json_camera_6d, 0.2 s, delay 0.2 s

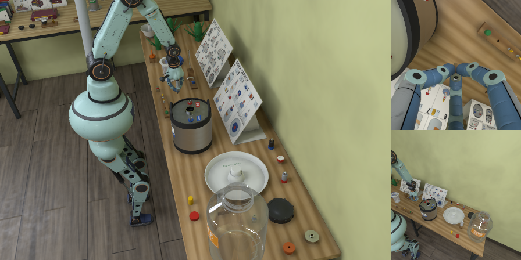R -98 -220 2058, 7 73 68, -27 -65 71, 3, tips 0 -10 146, 9 5 146, -7 4 146. Base. Camera 1460, -6 -74 -67
{"arm": {"position": [-0.098, -0.220, 2.058], "rotation": [-0.960, 0.233, -0.154, -0.271, -0.647, 0.713], "gripper": 0.003, "thumb": [0.000, -0.010, 0.146], "index": [0.009, 0.005, 0.146], "middle": [-0.007, 0.004, 0.146]}, "base": [0.000, 0.000, 0.000]}

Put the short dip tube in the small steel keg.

{"arm": {"position": [-0.046, -0.209, 1.977], "rotation": [-0.996, 0.087, -0.002, -0.061, -0.675, 0.736], "gripper": 0.000, "thumb": [0.000, -0.005, 0.144], "index": [0.004, 0.001, 0.143], "middle": [-0.001, 0.001, 0.143]}, "base": [0.000, 0.000, 0.000]}
